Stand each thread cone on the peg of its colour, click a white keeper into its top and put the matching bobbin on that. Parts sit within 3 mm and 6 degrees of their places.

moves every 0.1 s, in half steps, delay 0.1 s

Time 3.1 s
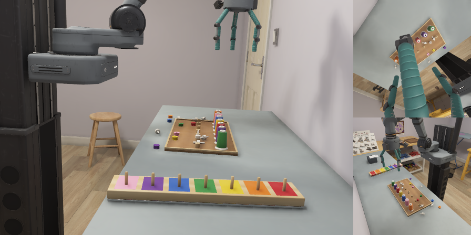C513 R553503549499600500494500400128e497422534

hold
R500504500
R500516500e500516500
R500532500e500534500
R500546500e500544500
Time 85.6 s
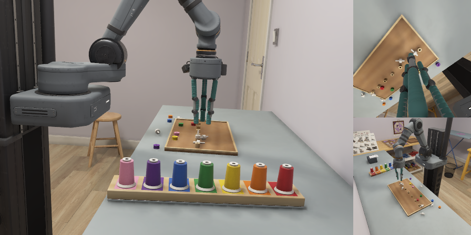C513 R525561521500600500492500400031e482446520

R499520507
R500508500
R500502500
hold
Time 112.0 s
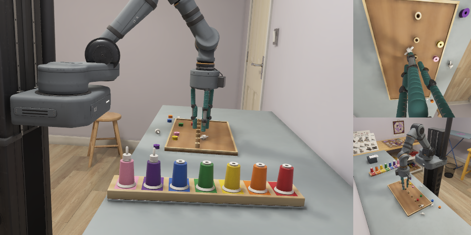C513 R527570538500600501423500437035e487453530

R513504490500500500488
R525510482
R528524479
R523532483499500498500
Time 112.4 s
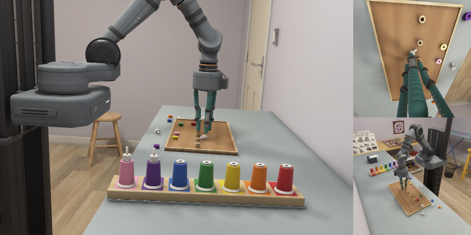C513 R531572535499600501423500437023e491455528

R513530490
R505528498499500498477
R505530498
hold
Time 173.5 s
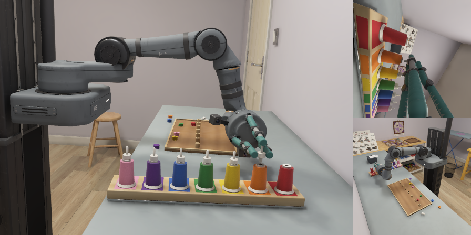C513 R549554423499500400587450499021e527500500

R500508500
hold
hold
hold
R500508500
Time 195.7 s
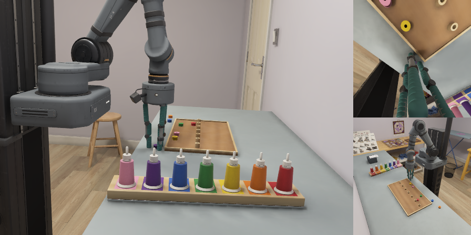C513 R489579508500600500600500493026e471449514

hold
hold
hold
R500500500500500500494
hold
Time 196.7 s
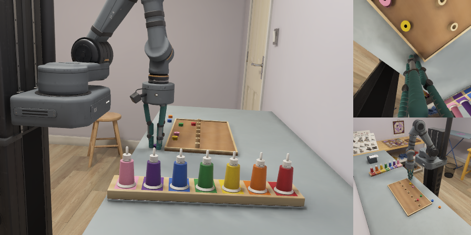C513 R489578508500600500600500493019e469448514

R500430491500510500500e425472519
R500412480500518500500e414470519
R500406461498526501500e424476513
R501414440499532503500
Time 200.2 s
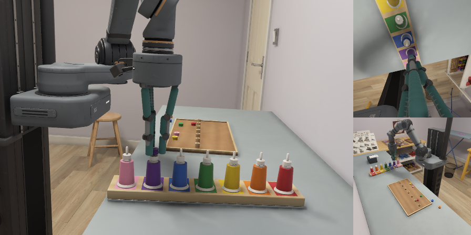C513 R492555422500600500544500410018e473452470

hold
R500500500500500500511
hold
hold
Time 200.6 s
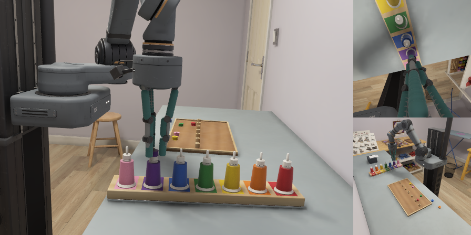C513 R492555422500600500544500410025e473452470

hold
hold
hold
R500488500
R500468504
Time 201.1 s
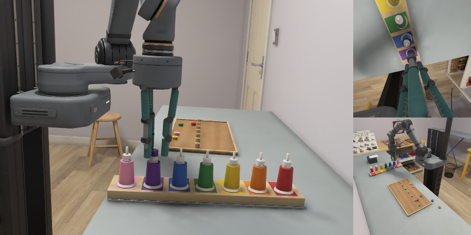C513 R492554422500600500544500410030e472452470

R503458525500502500500
R507460563500506500500
R511474592500510500500
R512490602500514500500
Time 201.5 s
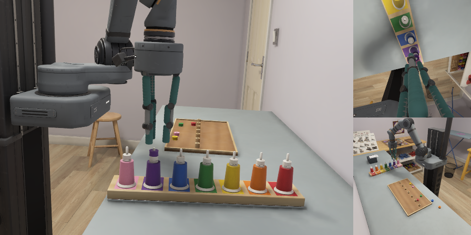C513 R493547431500600499542500409030e469447482

R512502604502516499500
R512508602502516499500
R512512602503514501500
R512512604503514501500
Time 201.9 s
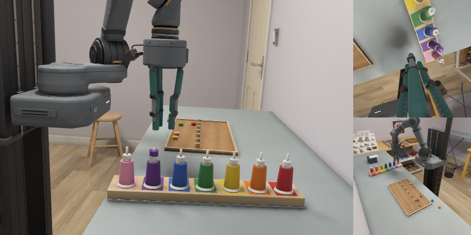C513 R496548453500600499531499405030e465443497

R513512606502514499500
R511512605502516499500
R511512605502516499500
R512514604502516499500
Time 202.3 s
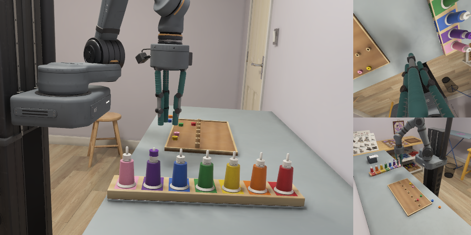C513 R499551479500600500519500402030e461442508

R514514603502514499500
R512512604502514499500e484504538
R512514602502516499500e491508537
R512518602502516499500e497508537
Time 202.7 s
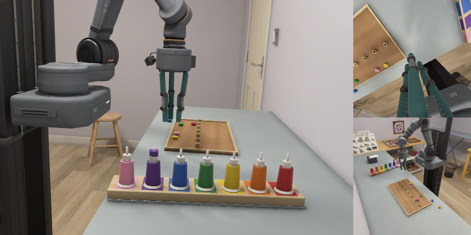C513 R501553498500600499509499400030e458443517

R513526602502516499500e503510536
R513532600502516499500
R509542588504512498500
R507554569504510498500
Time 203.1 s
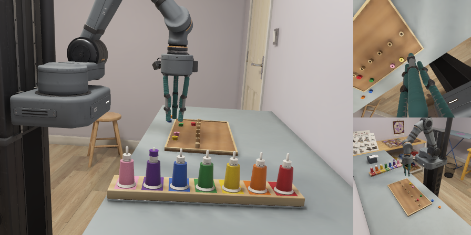C513 R503559520499600499498499400030e461446525

R505552544
R505540520
R502524505502502499500
hold
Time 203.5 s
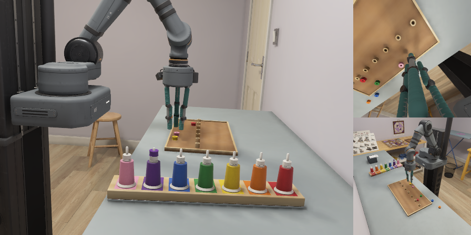C513 R504569528499600500494500400030e466450528

hold
R499500498
hold
hold
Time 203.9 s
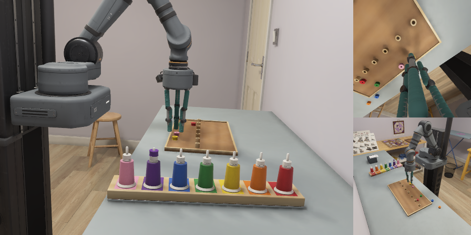C513 R504570528500600500493500400030e467450527

hold
R499516498
R498530496
R499532498
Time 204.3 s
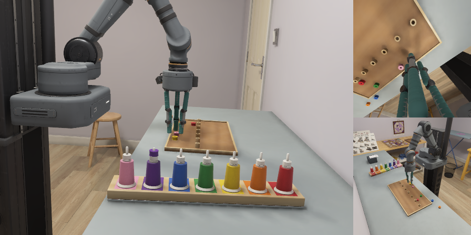C513 R504573528500600500493500400030e469451527

R500524500499498498500
R500512500
hold
hold
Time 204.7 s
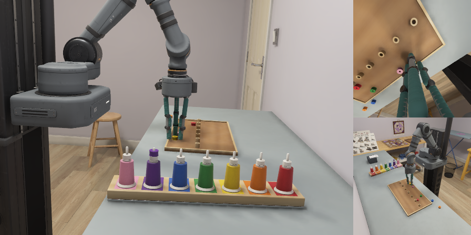C513 R504576527500600500494500400030e470453527

R500502500500500500485
hold
hold
hold
hold
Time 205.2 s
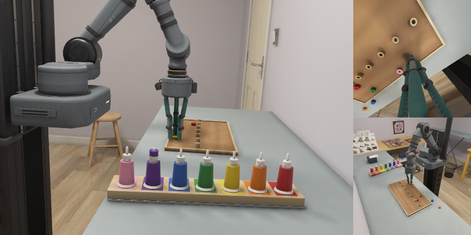C513 R504576527500600500494500400019e470453527

hold
R500500500500500500494
hold
hold
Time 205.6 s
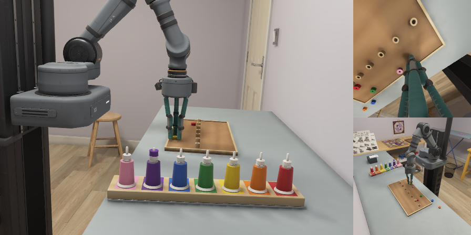C513 R504576527500600500494500400019e470453527

hold
hold
R500480500
R501458497500502500500
R503432488500508500500
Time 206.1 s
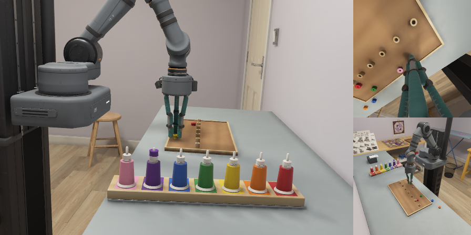C513 R504570527500600500493500400019e468451527

R506414475500514500500
R512414455501520502500
R519422436499524503500
R524438419499528503500
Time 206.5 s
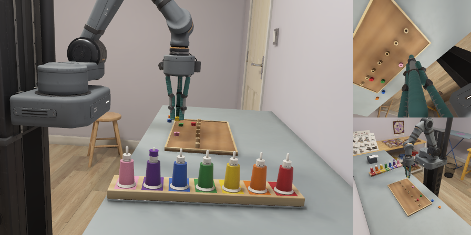C513 R507552516501600500478500403019e459444523

R527450411499530503500
R528462403500528500500
R531472400500528500500
R530480398498528501500
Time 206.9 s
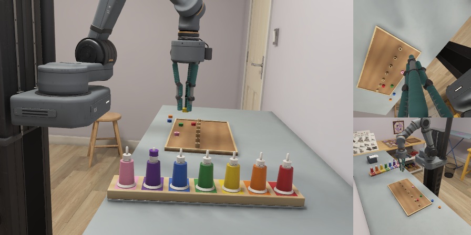C513 R513544496500600501457501410019e463443515

R530486398498528501500
R530490398498528501500e540518453
R530492398499528498500
R529496399499528498500
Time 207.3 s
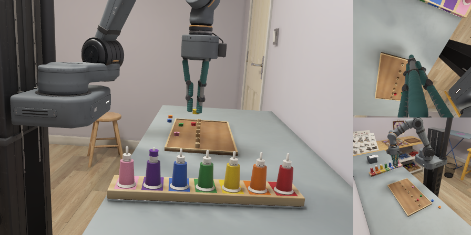C513 R519542477500600501442500419019e472446504

R532498397497528499500
R532498397498528501500
R531496400499528498500
R531496400499528498500
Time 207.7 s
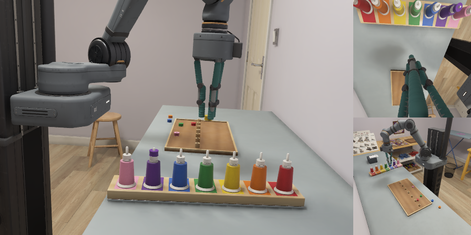C513 R526542455499600500426500433019e482450490

R531498400499528498500
R530500398499528498500
R529504401499526498500
R526512409499520498500
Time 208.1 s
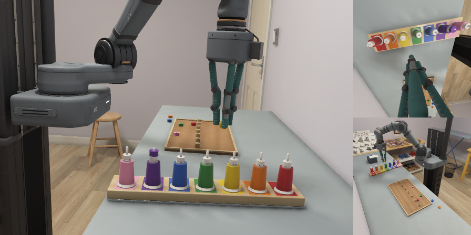C513 R532542433499600501414500450019e491456473

R522520424499514498500
R515526456
R508524483
R502514499
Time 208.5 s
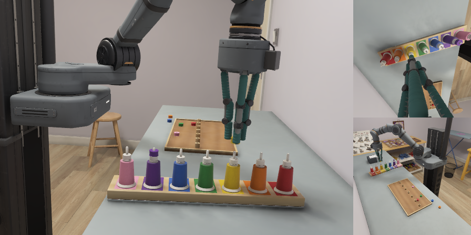C513 R536547422500600501410500455019e496461464

hold
hold
hold
hold
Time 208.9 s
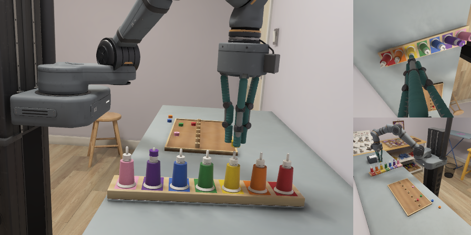C513 R535547422500600500411500455019e496461464

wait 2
R500510500
R499518498
R497522499
R500522500
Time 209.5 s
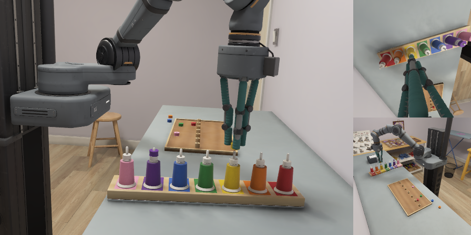C513 R535550422500600500411500455019e496462464

R501522502
R500520500
R500514500
hold
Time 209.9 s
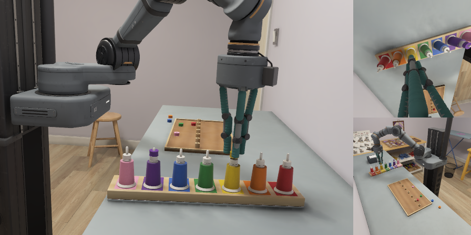C513 R535554422500600500411500455019e497464464

hold
R500500500500500500511
hold
hold
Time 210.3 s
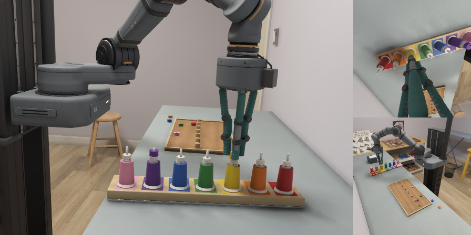C513 R535554422500600500411500455021e497464464

hold
R500500500
hold
R499488503
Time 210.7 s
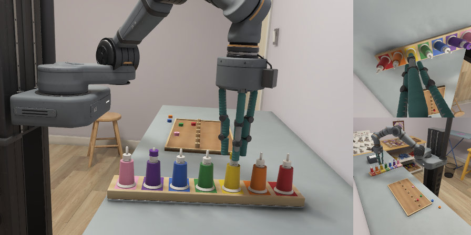C513 R535554422500600500411500455030e497464464

R498466505
R493456527500494500500
R484460562500486500500e473470556
R479474593500476500500e465470578
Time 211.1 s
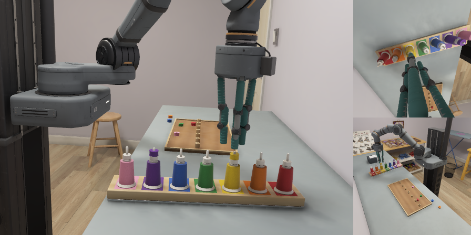C513 R534547428501600500413501451030e493459470

R474490606499470503500
R474504606499468503500
R475510604501466502500
R473512605501466502500
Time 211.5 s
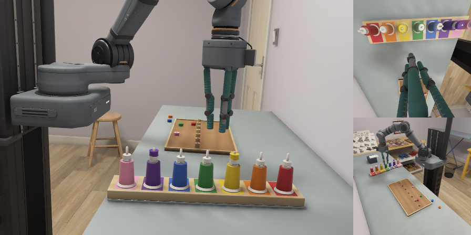C513 R528546451501600499427500432030e485453487

R473512605501466502500
R474512606501466502500
R476512606501466502500
R475512604501466502500
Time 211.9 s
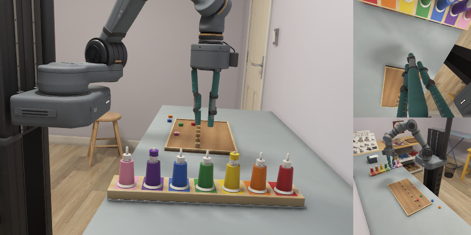C513 R523549474500600499447499415030e477448502

R473512605501466502500
R473512605501466502500
R475512604503466501500
R476514606503466501500
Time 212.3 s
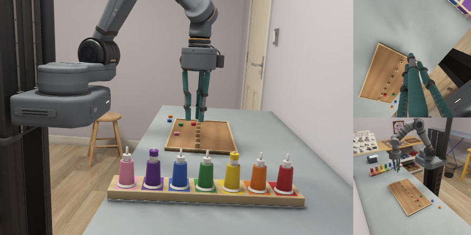C513 R517552496500600499470499405030e470446513

R476514606500466500500
R473514605500466500500
R473516605503466501500e474508545
R476524601503466501500
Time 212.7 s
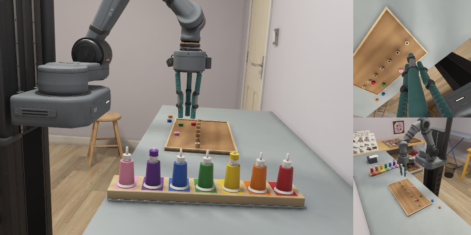C513 R511556522500600500499500400030e464446524

R476532601500466500500
R478542591500470500500
R483554574502478499500
R489554547503488501500
